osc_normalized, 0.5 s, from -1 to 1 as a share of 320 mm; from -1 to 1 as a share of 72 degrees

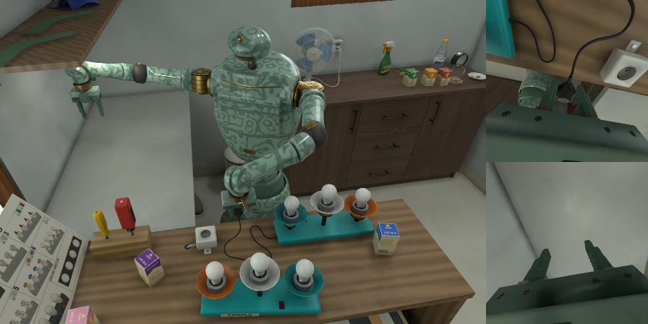R 368 -657 247, -1 0 -100, -49 87 0, 66. L 572 111 93, -23 -14 -96, 50 -86 1, 34. Base. Camera 1321 448 949, -73 -30 -61, -36 93 -3

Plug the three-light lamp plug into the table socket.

[-0.003, -0.001, -0.073, -0.001, -0.002, 0.001, -0.20, -0.001, 0.000, -0.070, 0.000, 0.003, -0.001, 0.99, 0.000, 0.000, 0.000]
